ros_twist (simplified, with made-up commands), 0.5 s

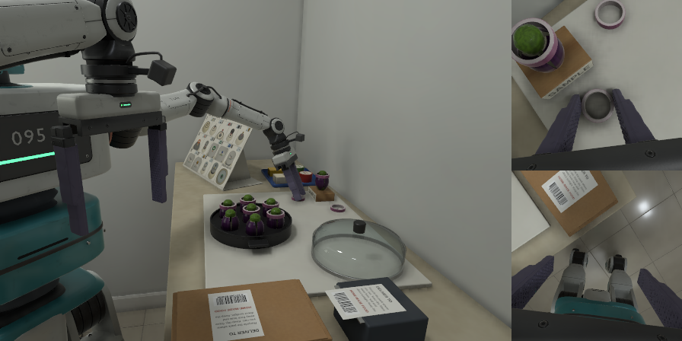R 302 41 257, 0 0 -100, 0 -100 0, 128. L 250 816 30, 41 8 -91, 18 -98 0, 48. Base. Camera 707 -259 455, -49 82 -28, 85 52 2

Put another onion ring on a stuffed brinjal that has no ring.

right_twist: {linear: {x: 0.000, y: 0.000, z: 0.000}, angular: {x: 0.00, y: 0.00, z: 0.00}}
right_gripper: {position: 0.128}
left_twist: {linear: {x: 0.002, y: -0.023, z: 0.084}, angular: {x: 0.00, y: 0.01, z: -0.07}}
left_gripper: {position: 0.045}
cmd_vel: {linear: {x: 0.000, y: 0.000}, angular: {z: 0.000}}
